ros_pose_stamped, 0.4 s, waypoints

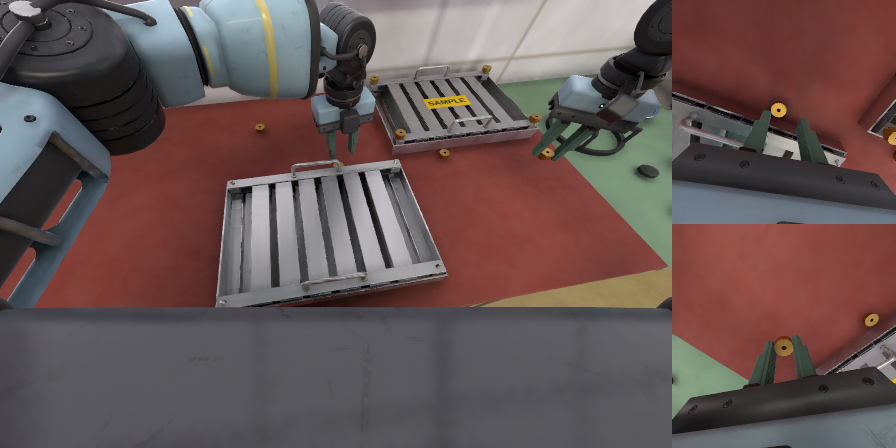R 536 -422 106, 1 0 -100, 40 92 0, 24. L 592 -13 60, 0 0 -100, 33 -94 0, 37. Base. Head 0 60. Camera 189 0 419, 50 0 -87, 0 -100 0
right_pose: {position: {x: 0.5364, y: -0.4219, z: 0.1064}, orientation: {x: 0.204, y: 0.979, z: -0.001, w: 0.004}}
right_gripper: {position: 0.0236}
left_pose: {position: {x: 0.5921, y: -0.0134, z: 0.0597}, orientation: {x: 0.986, y: 0.169, z: 0.001, w: 0.002}}
left_gripper: {position: 0.0368}
base: {forward: 0.0000, left: 0.0000, turn_left: 0.000}
head: {pan: -0.001, tilt: 1.048}

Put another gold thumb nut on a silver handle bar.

right_pose: {position: {x: 0.5365, y: -0.4220, z: 0.1064}, orientation: {x: 0.205, y: 0.979, z: -0.001, w: 0.004}}
right_gripper: {position: 0.0157}
left_pose: {position: {x: 0.5870, y: -0.0066, z: 0.0142}, orientation: {x: 0.985, y: 0.174, z: -0.003, w: 0.001}}
head: {pan: -0.002, tilt: 1.046}
